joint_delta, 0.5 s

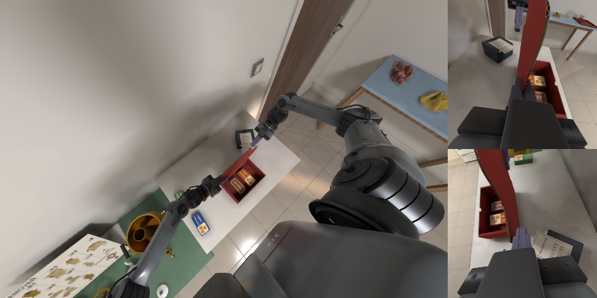R joints 8 63 -30 74 -71 24 -10, 339 -398 184, 2 71 -70, 100 -2 0, 0. L joints 30 19 -79 80 -27 7 22, 316 -153 168, -7 -90 -43, -100 8 0, 8. Torso joints 657. Base. Head -43 68. Camera 202 -39 965, 27 -26 -93, -68 -73 0

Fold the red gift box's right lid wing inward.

R446557467551589549534500 L501501500502499498502492 B500500500
